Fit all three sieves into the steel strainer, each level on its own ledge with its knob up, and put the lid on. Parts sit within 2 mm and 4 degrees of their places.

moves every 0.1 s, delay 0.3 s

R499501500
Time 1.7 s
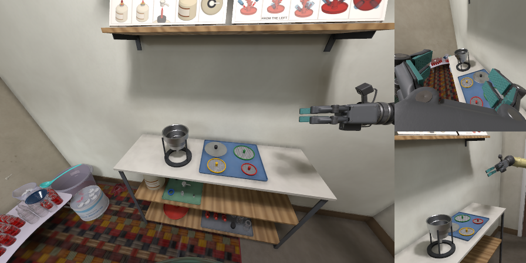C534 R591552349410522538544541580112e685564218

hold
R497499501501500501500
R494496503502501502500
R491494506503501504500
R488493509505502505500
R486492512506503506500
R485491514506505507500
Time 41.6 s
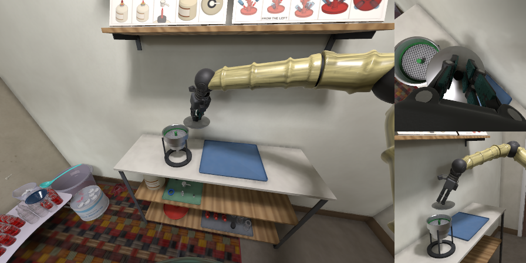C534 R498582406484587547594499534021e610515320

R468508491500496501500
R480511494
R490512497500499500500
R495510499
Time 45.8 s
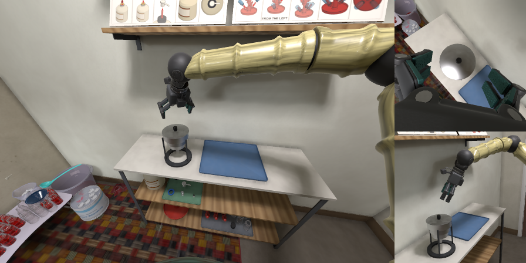C534 R477568389479587545591500542112e600506319

hold
hold
hold
hold
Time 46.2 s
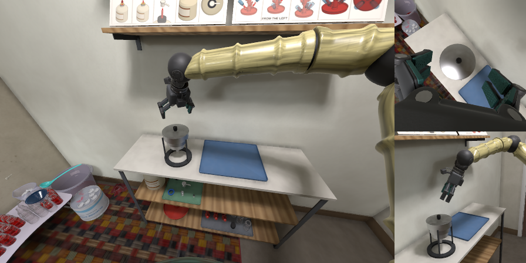C534 R477568389479587545591500542112e600506319

done
